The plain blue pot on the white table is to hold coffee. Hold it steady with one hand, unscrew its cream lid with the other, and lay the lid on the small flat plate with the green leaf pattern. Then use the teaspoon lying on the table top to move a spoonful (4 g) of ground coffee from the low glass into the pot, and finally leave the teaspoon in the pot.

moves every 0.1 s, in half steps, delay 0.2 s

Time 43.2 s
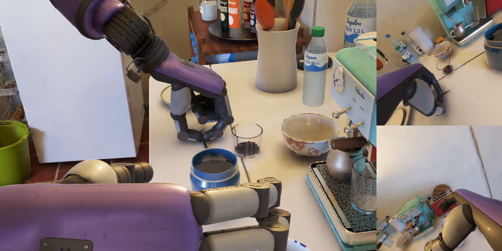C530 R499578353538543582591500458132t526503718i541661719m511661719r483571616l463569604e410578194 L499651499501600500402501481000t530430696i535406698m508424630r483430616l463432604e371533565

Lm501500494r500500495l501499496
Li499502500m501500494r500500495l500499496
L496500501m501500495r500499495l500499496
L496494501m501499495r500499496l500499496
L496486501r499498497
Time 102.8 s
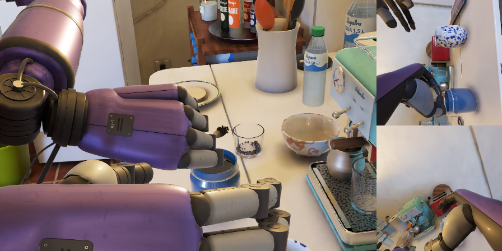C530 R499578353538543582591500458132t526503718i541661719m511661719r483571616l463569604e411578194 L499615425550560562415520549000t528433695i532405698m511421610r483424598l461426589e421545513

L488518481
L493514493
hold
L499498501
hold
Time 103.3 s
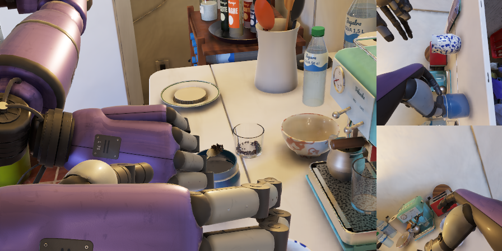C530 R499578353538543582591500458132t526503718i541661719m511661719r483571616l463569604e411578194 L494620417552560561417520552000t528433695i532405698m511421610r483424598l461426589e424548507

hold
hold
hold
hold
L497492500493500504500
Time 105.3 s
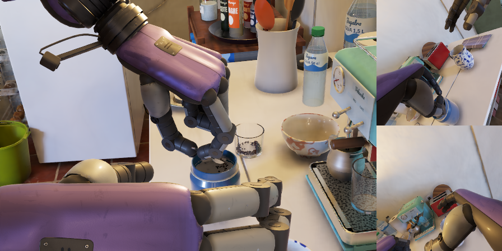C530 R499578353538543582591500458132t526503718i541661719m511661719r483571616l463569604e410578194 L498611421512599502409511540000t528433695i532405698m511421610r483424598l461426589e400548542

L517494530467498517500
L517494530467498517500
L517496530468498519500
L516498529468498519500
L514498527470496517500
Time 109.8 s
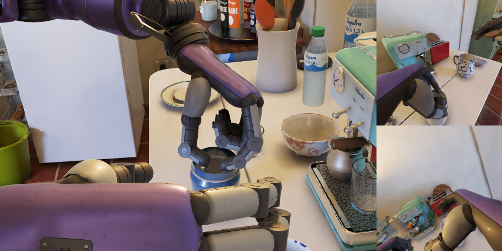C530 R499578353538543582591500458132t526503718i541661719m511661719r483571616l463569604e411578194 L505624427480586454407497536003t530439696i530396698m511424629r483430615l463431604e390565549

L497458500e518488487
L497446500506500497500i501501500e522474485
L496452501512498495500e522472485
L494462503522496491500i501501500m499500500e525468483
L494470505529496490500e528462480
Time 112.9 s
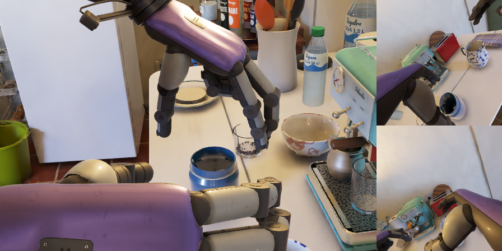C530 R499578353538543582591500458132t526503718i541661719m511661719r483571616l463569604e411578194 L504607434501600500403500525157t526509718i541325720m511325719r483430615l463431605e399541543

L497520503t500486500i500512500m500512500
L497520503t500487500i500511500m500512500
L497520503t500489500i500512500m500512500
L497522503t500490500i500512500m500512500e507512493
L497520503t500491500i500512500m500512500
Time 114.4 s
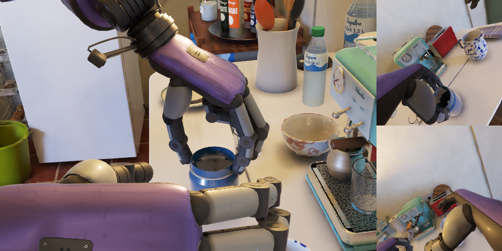C530 R499578353538543582591500458132t526503718i541661719m511661719r483571616l463569604e411579194 L504623435501600500403500525080t525471718i542364719m511365719r483429610l463431600e398549545

L497522500
L496526498t502486498i499508499m500505499r500499498l500500498
L494528500
L494526500t502484499m500506500r500499498
Lt502483499i499509500l501499499
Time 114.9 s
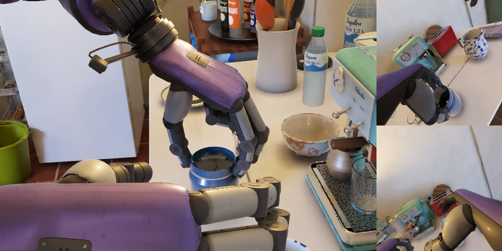C530 R499578353538543582591500458132t526503718i541661719m511661719r483571616l463569604e411579194 L505625435501600500403501525080t525472717i541366719m511367718r482429607l462430597e397550545

hold
Lt502481498i499509499m500507499r500499498l501499499
hold
Lt502479498i499510499m500508499r500499498l501500498
hold
Lt503477498i499511499r499499498
Lt503476497m500509498l500499499
hold
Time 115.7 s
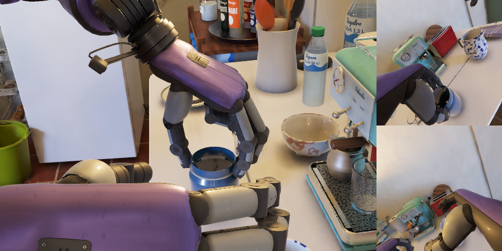C530 R499578353538543582591500458132t526503718i541661719m511661719r483571616l463569604e411579194 L504625435501600500403501525079t525472717i541366719m511367719r482427602l462429593e398550545

Lt503475497i499513499m500510498r500499498l501499498
Lt503474496r500499498l501500498
Lt503473496i499513498m500511498r500499497
Lt503472496i499514498l500500499
L496518501r500499498l500499499
L494498500l500499499
L496476501e513490485
L498452504e510478491
L504432513t502475496i498513498m500510497r499499499
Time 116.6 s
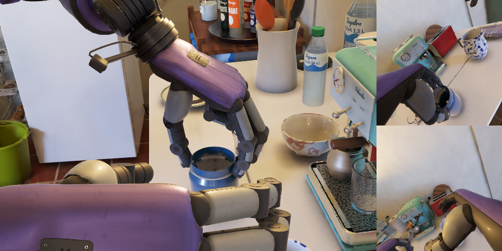C530 R499578353538543582591500458132t526503718i541661719m511661719r483571616l463569604e411579194 L504624435501600500403501525079t525471717i542366719m511367719r483425599l461427590e397550545

L510438532t502476497m500510498
L523446555t502477497i499512499
L532458576m500509498
L535462585t502478497e488496511
L535462588t501480497i499511498e491496508
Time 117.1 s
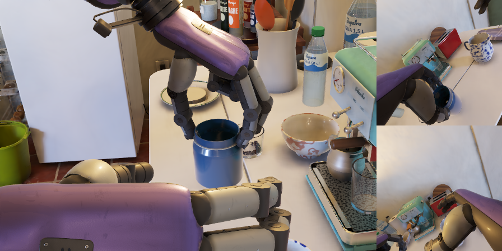C530 R499578353538543582591500458132t526503718i541661719m511661719r483571616l463569604e411579194 L508611444501600501403500526079t526471717i542365720m511367719r482425598l461427589e395544547

L533454586m500509498e496494504
L532448582t501481498m500508498e500492500
L531442578e506490495
L531440575e509488492
L530444576e509486492
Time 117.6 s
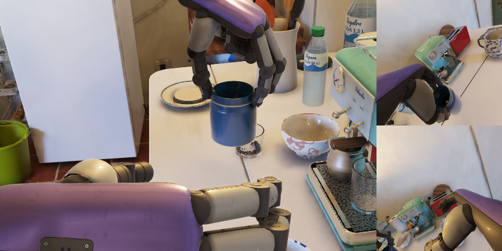C530 R499578353538543582591500458132t526503718i541661719m511661719r483571616l463569604e411579194 L518601467499600500403499526079t526471718i542366719m511367719r482425598l461427589e389541553

L529462579e516494488
Re504506507 L532482582e516506488
L532512582e515518489
L531528575e515522489
L524552567e516534488
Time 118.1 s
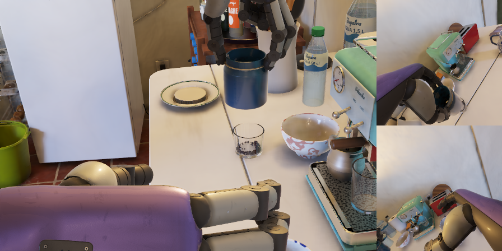C530 R499578353538542582591500458132t526503718i541661719m511661719r483571616l463569604e411579194 L527592489499600500403499526079t526472718i542366719m511367719r482425598l461427589e387538554

L525562559e516538488
L522564556e523534484
L516562553e525534483
L517560545e522534482
L511556533e523532481
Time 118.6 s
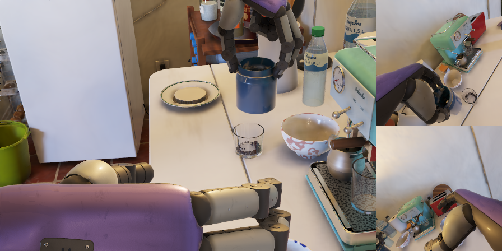C530 R499578353538543582591500458132t526503718i541661719m511661719r483571616l463569604e411579194 L534605505499600499403499526079t525472718i542366719m511367719r482425598l461427589e386543555

L505554517e525534480
L500546506e522526482
L496536498e522524482
L496524496e523522481
Le525514480
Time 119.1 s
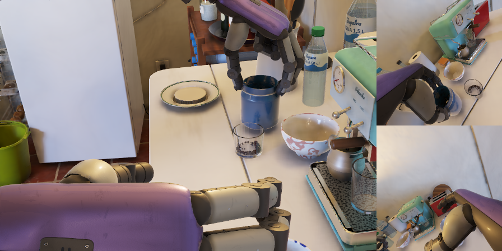C530 R499578353538543582591500458132t526503718i541661719m511661719r483571616l463569604e411578194 L538622513499600500403499526079t525472718i542366719m511367719r482425598l461427589e386550555

L496498498
hold
hold
hold
hold
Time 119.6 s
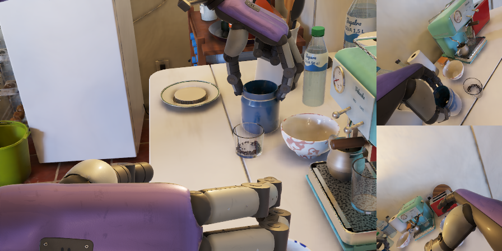C530 R499578353538543582591500458132t526503718i541661719m511661719r483571616l463569604e411579194 L538624513501600500403501525079t525472718i542366719m511367719r482425598l461427589e386551555

hold
L496500498t501490499i499505500m500504499
Lt499500500i500500501m500501500l500500501
Lt500501500i500498500m500498500l500500501
Lt500502500i500497500m500497500l501500500
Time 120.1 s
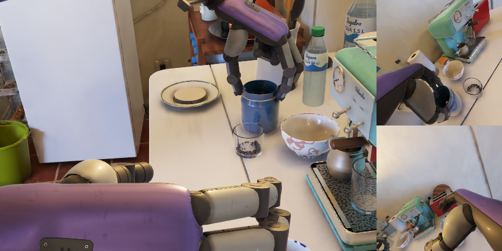C530 R499578353538543582591500458132t526503718i541661719m511661719r483571616l463569604e411579194 L538624513501600500403501525079t525472718i542366719m511367719r482425598l461427589e386551555

Lt501503500i500496499m500496500l501500500
Lt501507500i500493500m500492500r500501503l501501502
Lt501515500i500486500m500485500r500500506l502505505
Li499487500m500485500r500502506l501502505
Lr501505508l502502509
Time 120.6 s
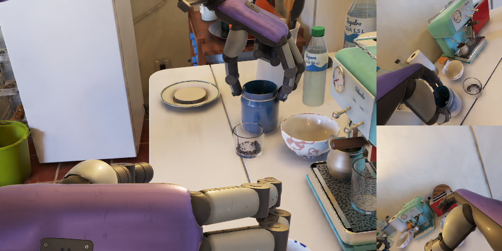C530 R499578353538543582591500458132t526503718i541661719m511661719r483571616l463569604e411579194 L537625513500600500403500525090t526477718i542360719m511362719r482425599l461427590e386551555

Lt500502500r501504507l501501507
Li500499500r500501504l501501507
Lr500500504
Lr500500504l501500503
hold
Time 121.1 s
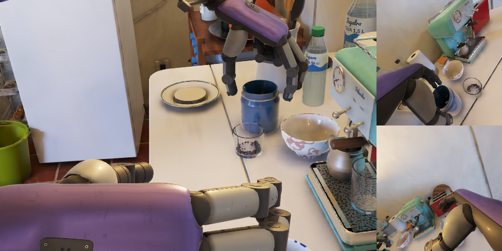C530 R499578353538543582591500458132t526503718i541661719m511661719r483571616l463569604e411579194 L537625513500600500403500525116t526490718i541348719m511347719r483430610l462431601e386551555

L497482500r500500503
L499456499
L496428498
L490414495
L479412492e518466487
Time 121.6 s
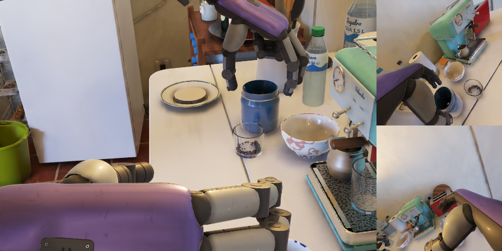C530 R499578353538543582591500458132t526503718i541661719m511661719r483571616l463569604e411579194 L538621513501600500403501525116t526490718i541347719m511347719r483430615l463431604e386550555

L462416486
L447416481
L439420478
L443430479
L454448483
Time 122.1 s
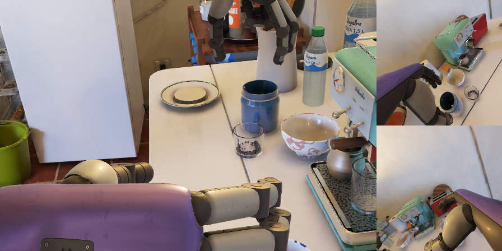C530 R499578353538543582591500458132t526503718i541661719m511661719r483571616l463569604e411579194 L530599510502600500403502525116t526490718i541347719m511347719r483430615l463431604e381541559

L472468488
L487486495
hold
L497500500
hold
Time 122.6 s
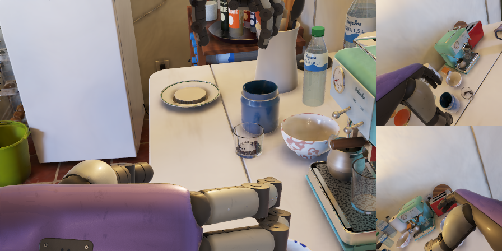C530 R499578353538543582591500458132t526503718i541661719m511661719r483571616l463569604e411579194 L521587506502600501403502525116t526490718i541347719m511347719r483430615l463431604e375538562

hold
hold
hold
hold
hold
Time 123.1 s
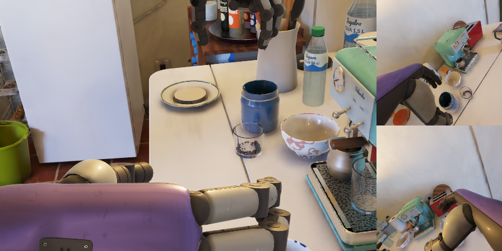C530 R499578353538543582591500458132t526503718i541661719m511661719r483571616l463569604e411579194 L521587506500600500403500525116t526490718i541347719m511347719r483430615l463431604e376538562

hold
hold
hold
hold
hold
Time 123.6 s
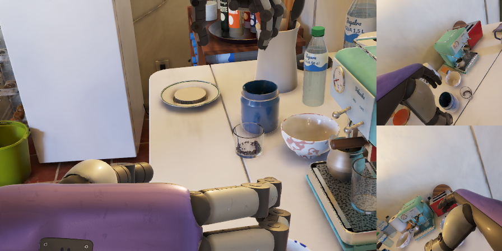C530 R499578353538543582591500458132t526503718i541661719m511661719r483571616l463569604e411579194 L521587506500600500403500525116t526490718i541347719m511347719r483430615l463431604e376538562

done
